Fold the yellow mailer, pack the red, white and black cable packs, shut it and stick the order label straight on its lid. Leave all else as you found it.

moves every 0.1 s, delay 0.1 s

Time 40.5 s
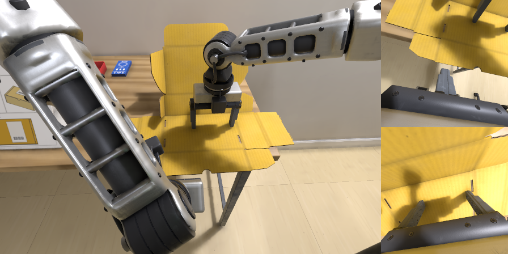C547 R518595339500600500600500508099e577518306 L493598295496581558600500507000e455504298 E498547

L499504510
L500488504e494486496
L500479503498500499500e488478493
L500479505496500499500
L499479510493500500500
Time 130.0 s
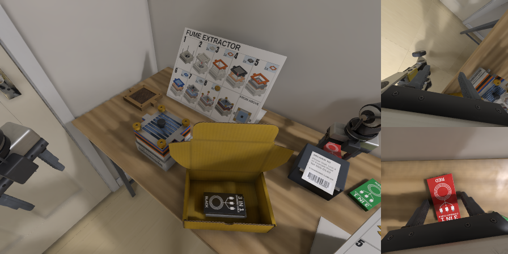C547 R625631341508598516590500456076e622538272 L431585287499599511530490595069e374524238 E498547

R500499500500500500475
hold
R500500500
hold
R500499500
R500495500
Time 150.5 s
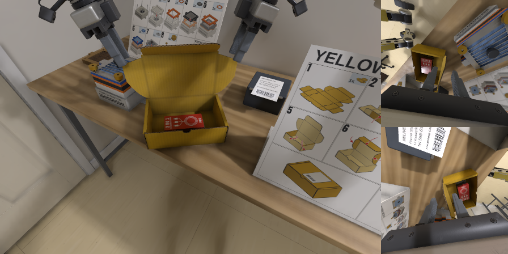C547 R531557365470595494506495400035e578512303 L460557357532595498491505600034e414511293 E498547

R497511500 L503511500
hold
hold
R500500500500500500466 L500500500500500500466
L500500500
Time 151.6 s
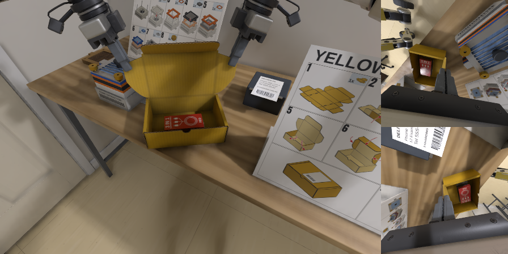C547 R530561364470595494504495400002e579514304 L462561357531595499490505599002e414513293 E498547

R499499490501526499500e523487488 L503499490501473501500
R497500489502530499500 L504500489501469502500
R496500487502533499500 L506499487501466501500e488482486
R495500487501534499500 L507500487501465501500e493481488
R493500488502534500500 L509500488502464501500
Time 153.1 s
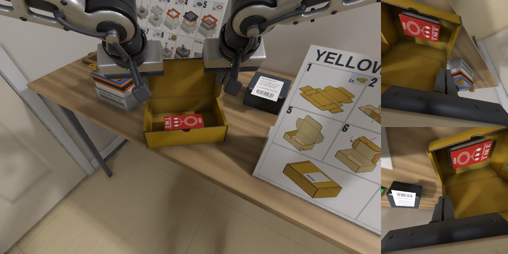C547 R521564347495585553400499493002e585490291 L474564342492585553401501485002e417491284 E498547

R501510490514502502500e504505502 L502509490514498501500e508496501
R501510490514500502500e507514506 L502510490515500501500e510498504
R501511491514500502500e504517509 L501510491514500501500
R500511493513500502500e499515509 L501510492513500501500
R500510494512500501500 L501510494512500501500
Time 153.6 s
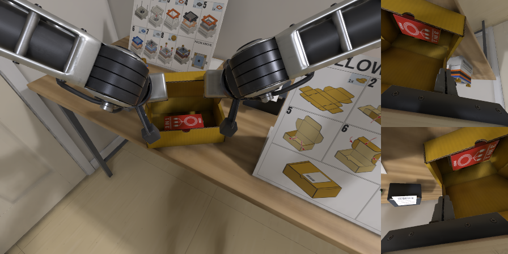C547 R521569342494567574400496494002e586494293 L474569337490567573402503483002e421490286 E498547

R501509495510500501500 L501508495510500501500
R500507496508500501518 L501506496507500501500
R501504498 L501503498504500501500
R502501499
R503498499
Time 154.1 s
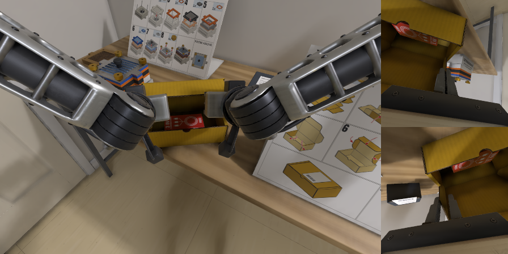C547 R522572340492556582400495494020e585500297 L475572335488556582401504483002e426494290 E498547

R504496495
R504492489
R506489484498499499500
R518489489490493491500e529488478
R529490497481486483503e539483465
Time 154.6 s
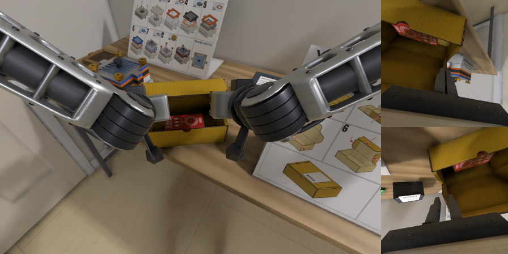C547 R525569335492559581400498492020e588498294 L475572335488556582401504483002e427494290 E498547

R525488502478481481500e528477465
R513482503479478482504
R503475504482476482500
R497470505484475483506e496493497
R492473505485473483500e492502508
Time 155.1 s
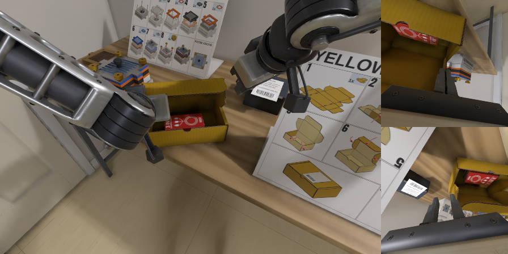C547 R533558337492585552414521453033e599487280 L475572335488556582401503483002e427494290 E498547

R490482505484471484509e485503515
R483489506484469486500e477502519
R477494506485467488508
R472498505485467490500
R468499505485467491507
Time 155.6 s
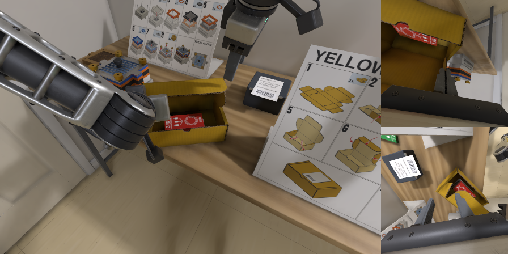C547 R524551340496597523459519411050e589488288 L475572335488556582401503483002e427494290 E498547

R462506504486466492500
R458515502488466495500
R469520501491476498500
R487519500496489499500
R498512500
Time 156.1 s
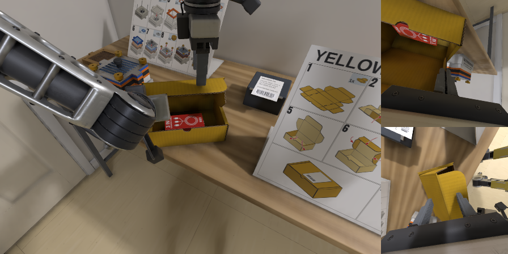C547 R507557340500600499511499401057e567497300 L475572335488556582401504483002e427494290 E498547

hold
L500500500500500499500
hold
L500500500500500499518
L499500500
L498500500
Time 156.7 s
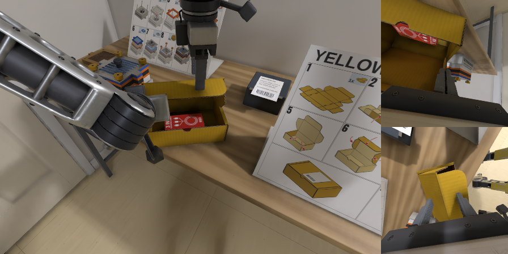C547 R506559340500600499512499401057e566498301 L475572335488556582401504483003e427494290 E498547

L498499498
L498497496
L499493490
L499489484e500489493
L486489484490502502500
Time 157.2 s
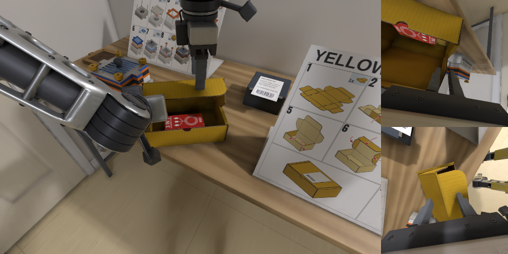C547 R507558340500600499512499401057e566498301 L474570332489556582402504483020e425493289 E498547

L466490489477506504500
L461490502470508499510
L473487520471508489500
R500501501 L488485535475507483521e467519485
L503492543478506483500e488532514
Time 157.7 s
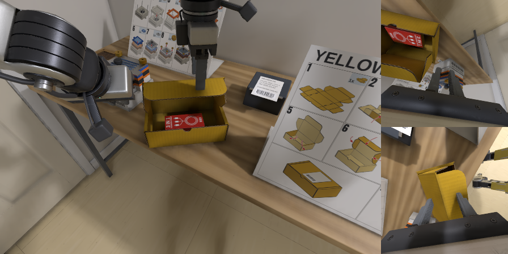C547 R507558341500600500512500401057e566498301 L461564332498583556400504492020e403488272 E498547

L514503547479505485536e509534534
L525513546481504487500
L533518543483503488514
R501505498 L537525537485502489500
R501510495 L536532532486502491500
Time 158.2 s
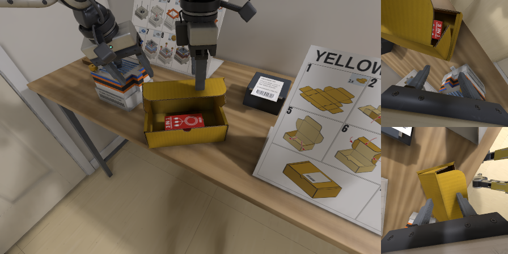C547 R506559341500600500512499401057e566498301 L469566355527594522405529493070e410505287 E498547

R502515491500499500500 L538538523489501493500
R502518490 L545543510493500497500
R502519489 L542540500496500500500
R501519490e503502500 L529530494
R500517493503500500500 L514518494
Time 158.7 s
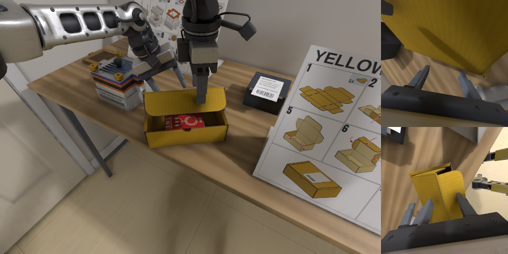C547 R507566336500600499512499401057e569500301 L490586365537593504408538488070e433523301 E498547

R500512498512500501500 L506508496
R500508502519500502494
R500507503523500503500
R500507504524500503493
R500507504523500503500
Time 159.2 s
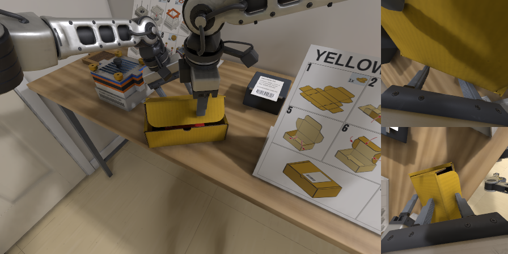C547 R507572335498597523512523403051e573496299 L494590363537593505408537488070e435525302 E498547

R500506503519500502492
R499505502513500501500
R500506500508500501500
R500508500506501501500e494499501
R501510499507501500500
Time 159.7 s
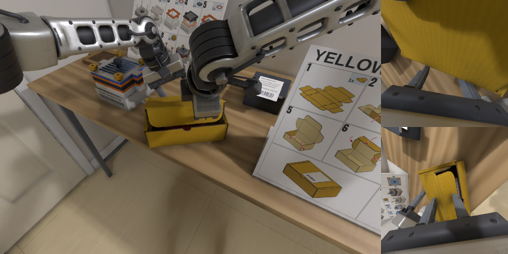C547 R507575335493586550511551415038e573492297 L494590364537593505408537488070e435525302 E498547

R501511498507500500500
R501511496501500500517
R502510493489501498500
R502508491480501497507
R501507490477500497500
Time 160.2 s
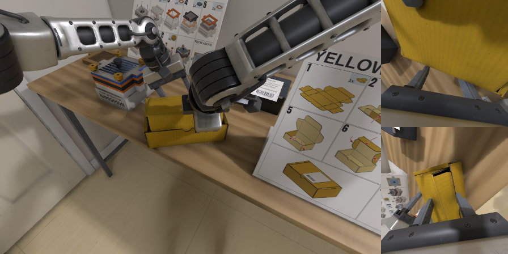C547 R508580333494585552511552415056e571493298 L494590363537593505408537488070e435525301 E498547

R500507491478500498503
R501509493479500498500
R501509495481500498500
R500508496483499498500
R500507497487499498500
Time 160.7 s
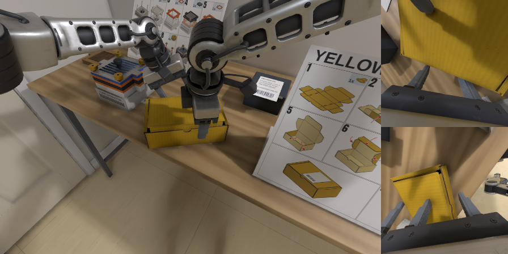C547 R508583329498599517512517402066e572500301 L494590363537593505408537488070e435525302 E498547

R500507498493500499500
R500506499
hold
hold
hold
hold
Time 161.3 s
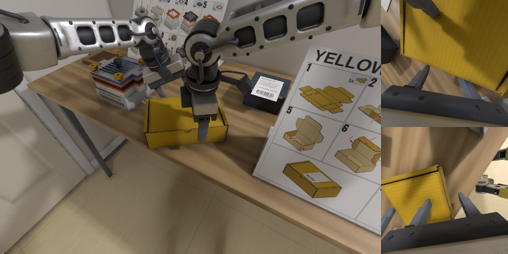C547 R508586328499600506512506401066e571503302 L494590363537593505408537488070e435525302 E498547

hold
L500501501
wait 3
R503481502504504497494e497483493 L488481503503503504490
R507462507510509495481e496468486 L476463506505507508460
R515461515518514491500 L468459500505510512500
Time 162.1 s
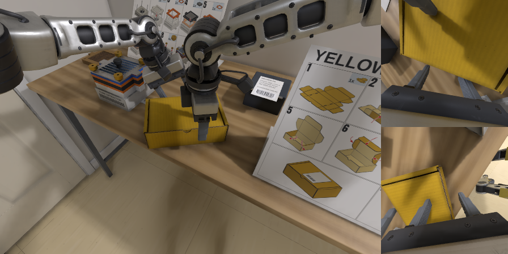C547 R509583328501600508510508401065e571501301 L492588364535594505407535490062e434523301 E498547

R525474523524519488496 L467469492502511514468
R530485525527521487500 L466473489501512515500
R531490523527521487497 L469474490500511514500
R534493522527521487500e482497500 L480484494500507509500
R537495522527521488495e493514510 L493495498
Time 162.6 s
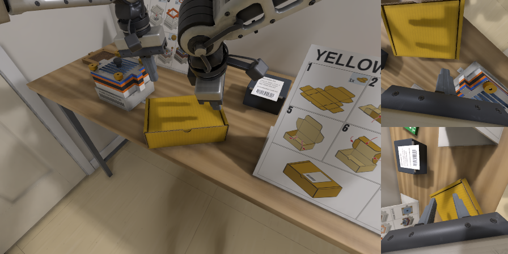C547 R521570339529586543484549414040e563485294 L475570361513599505401512511000e429509298 E498547

R546500522525519489500e511527517
R553505522521517490497e523534518
R548516521515512493500e524538516
R536525519510507495500e518536513
R522521514505504497500e511526508
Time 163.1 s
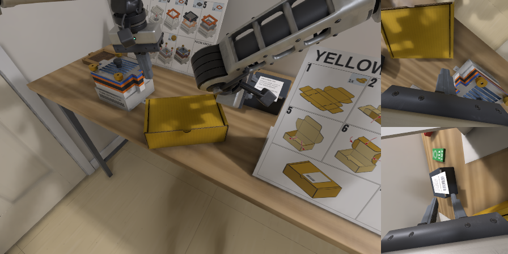C547 R545572351559556558474581448032e569499301 L473569360510599505401509513000e429508297 E498547

R512511508502502499500e507515504
Re505506501
R501501500
hold
hold
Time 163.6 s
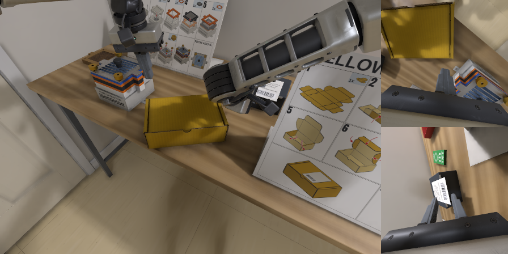C547 R552578355562552559474584453032e573507303 L473568360510599505401509513000e429508297 E498547

R506505506e507508501
R513511513e512517502
R516514515e511517502
R514510513501500500500e510514501
R508500508e511509499
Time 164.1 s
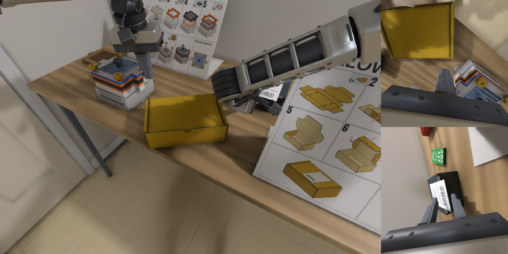C547 R557582360562552559474584453032e576512304 L473569360510599505401509513000e429508297 E498547

R503491503500500500497e509503498
R500486500500500500497
R500487500500500500491
R499496497
R498504496
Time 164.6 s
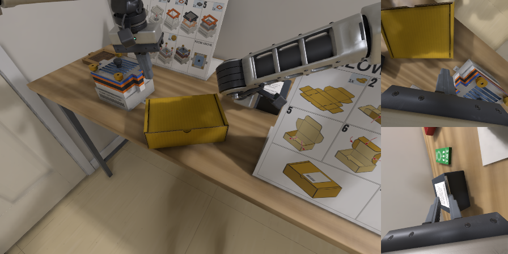C547 R558578362562552559474585454020e580513303 L473569360510599505401509513000e429508297 E498547

R498505497
R499502499
hold
R500500500500500500480
hold
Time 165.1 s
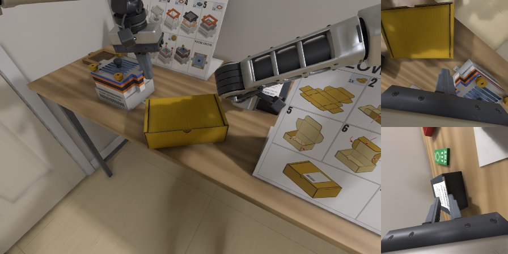C547 R557579360562552559474585453018e580514303 L473569360510599505401509513000e429508297 E498547

hold
hold
R500499500
R499494499
R498487497
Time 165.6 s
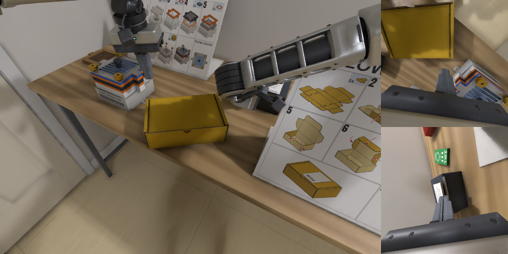C547 R557579360563552559474585453000e580513303 L473569360510599505401509513000e429508297 E498547

R497478495
R497471494
R496469493
R496472493
R498481495
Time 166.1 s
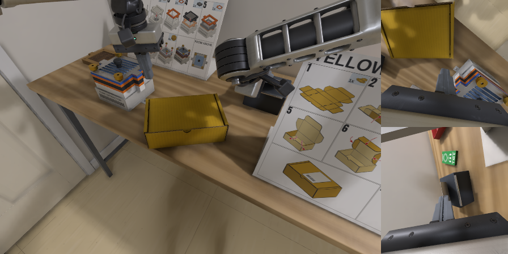C547 R556565357562552559474585453000e581507301 L473569360510599505401509513000e429508297 E498547

R499490498
R500496500
hold
hold
R477497493500492500500
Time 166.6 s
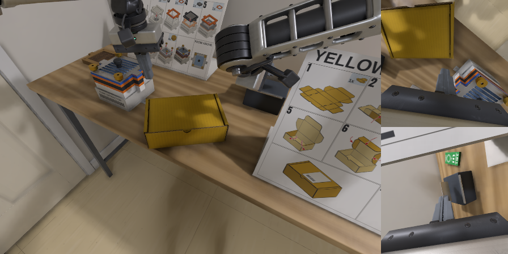C547 R555561356562552559474585453000e582504300 L473569360510599505401509513000e429508297 E498547

R453495486500483500500
R442495482501479500500
R444498482500479500500e477492503
R444502482500477500500e477492502
R442506482500475500500e478498503
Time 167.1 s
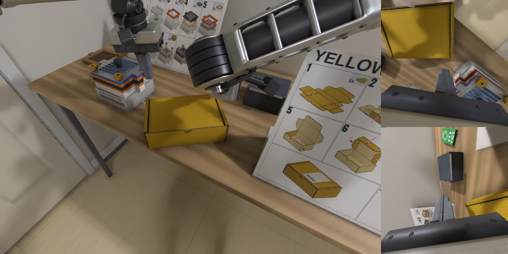C547 R531560349541551575490585448000e574501301 L473569360510599505401509513000e429508297 E498547

R442511483500477500500e475505506
R446515485500481500500e470508507 L503500498
R458524483500489500500e467513507 L520504491499500504500
R474533480 L538508483498500508500e532495505
R489532482 L550512483498500508500e542498506
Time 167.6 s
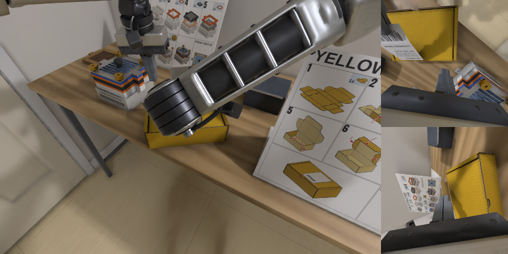C547 R504569339515551585507585448000e559503304 L479570358506600504401506513000e431507298 E498547

R498525487 L550516487498500505500e544506506
R501521491 L543527493499500502500
R502519494 L533534497
R501512497 L518529499
L506519500
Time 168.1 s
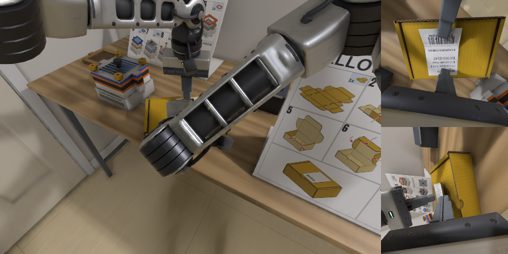C547 R503581333515551585507585448000e551512306 L501582353499600501401499513000e451512301 E498547

L500509501
hold
hold
R500496502
R499493503500500500516
R500492500
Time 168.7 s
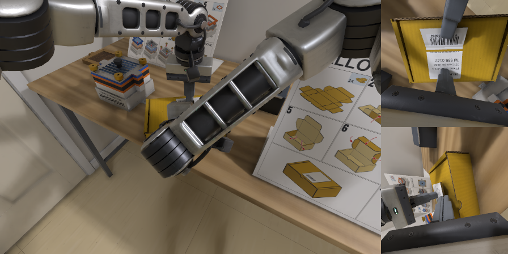C547 R503581333515551584507585447000e551513306 L501585353500600502401500513000e453515301 E498547

R501495493500500500507
R502496486
R505494481498500500515 L500505499499503500510
R515487477491500499500 L500497495499515500507
R528478477482500497518 L501488489499528501513
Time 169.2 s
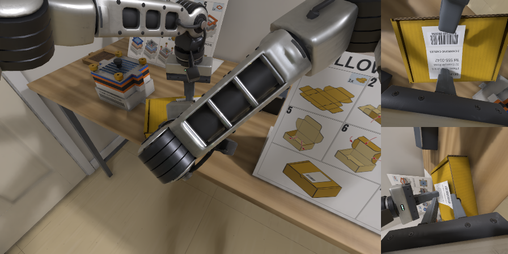C547 R504578328515552584507584446033e552511306 L501585353500600502401499514000e453515301 E498547

R534472477476500497500 L502485487500534501500
R536470479473500497519 L502489486500535500521
R537470483471500496500 L501496486500535500500
R535471486473500496500 L501498487500535500503
R522481491482500498500 L502501487500535501500
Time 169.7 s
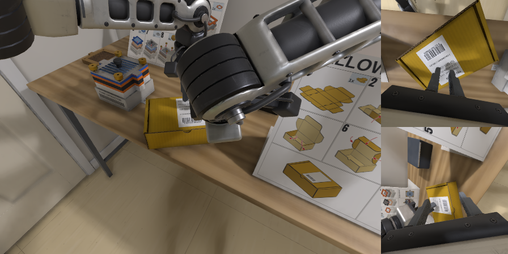C547 R521564317519581555511554417070e579500299 L502580346500600502425499567021e447511300 E498547

R508493497 L502504487500535501504
L501508487499535501500
L501510488499533500500e496503501
L501513492498521500500
L500514497497507500500
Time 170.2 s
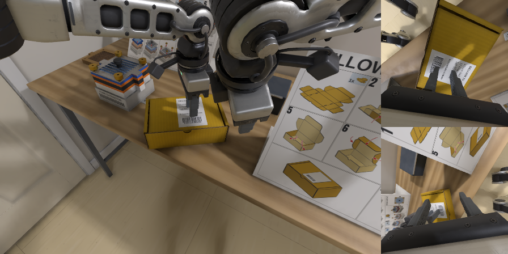C547 R527559315521588542512540409070e586499296 L503583340500600501480499598028e444512301 E498547

L500511500500501500500
L500507500504500500500
L500507500506500501500
L500507500506499501500
L500507500504499501500
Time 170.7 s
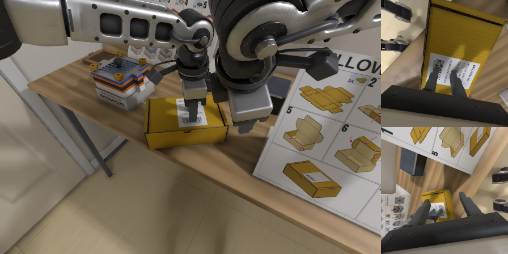C547 R527559315521588542512541409070e586499296 L503585339499600505487495599028e444512301 E498547

hold
hold
hold
hold
L498488500497501499508
L492469498494502498524
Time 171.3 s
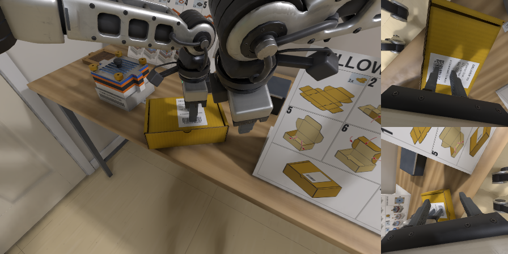C547 R527559315521588542512541409070e586499296 L503585339499600508488492599028e443511300 E498547

L477461494496503496500
L461467486500505495538
L453473482502506495500
R500500500 L453475480502506496540
L454477479502505497536e449489472
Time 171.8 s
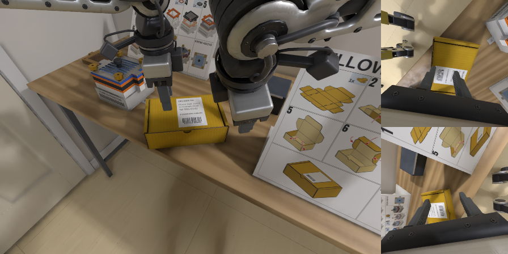C547 R527559315521588542512540409070e586499296 L486568333507600505496495600057e424504294 E498547

L456478479502505497522e452492469
L459481480502504497500e457497468
L463485481502504498500
L475490486501503499500
L487494493
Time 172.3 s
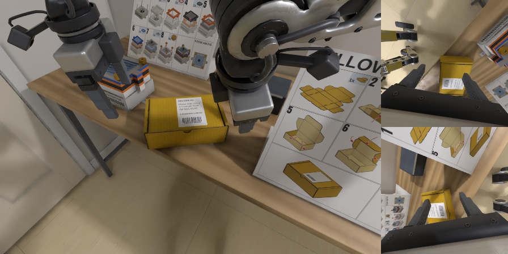C547 R527559315521588542512540409070e586499296 L465557322513599509504491600090e400501278 E498547

L495498498
hold
hold
hold
hold
